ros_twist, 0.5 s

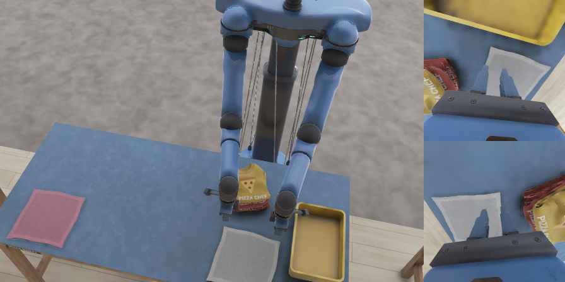R 691 -116 147, 0 0 -100, -100 -2 0, 28. L 706 106 147, 0 0 -100, 100 5 0, 28. Base. Camera 1569 -5 1691, -63 -13 -77, -22 98 1

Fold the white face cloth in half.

right_twist: {linear: {x: 0.001, y: 0.000, z: -0.089}, angular: {x: 0.00, y: 0.00, z: 0.00}}
right_gripper: {position: 0.028}
left_twist: {linear: {x: 0.000, y: 0.000, z: -0.088}, angular: {x: 0.00, y: 0.00, z: 0.00}}
left_gripper: {position: 0.028}
cmd_vel: {linear: {x: 0.000, y: 0.000}, angular: {z: 0.000}}
